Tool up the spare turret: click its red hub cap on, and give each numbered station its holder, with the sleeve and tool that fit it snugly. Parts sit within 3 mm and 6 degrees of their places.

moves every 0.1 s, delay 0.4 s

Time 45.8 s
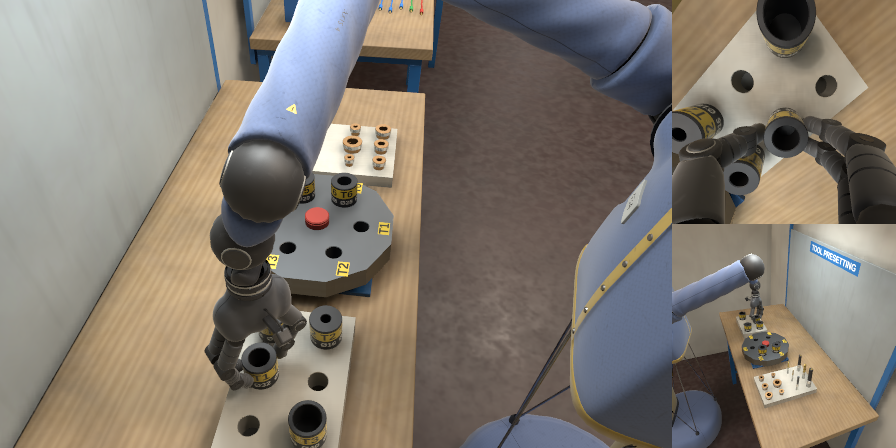C544 R471674361499600499417498444044t500466676i515533678m485533678e516545452

R508454514e518474515
R514462525e519479526
R519469534e521482535
R523478542e522486541
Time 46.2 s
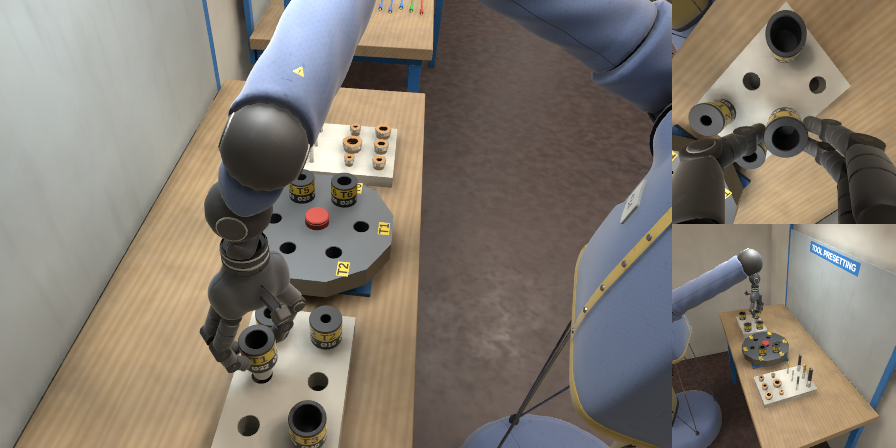C544 R472658362498600499418498444044t500466676i515533678m485533678e522536454

R525485545e523491544
R526492546e523495545
R526496545e524498544
R526499545e524500543
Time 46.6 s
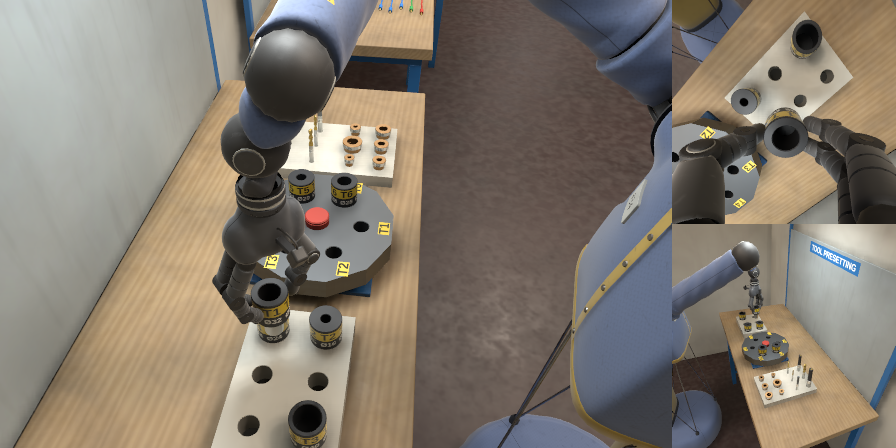C544 R479646375498600499418497444044t500466676i515533678m485533678e531527468

R526500546e525502543
R526502546e526503542
R526503545e528504541
R526504545e530506541
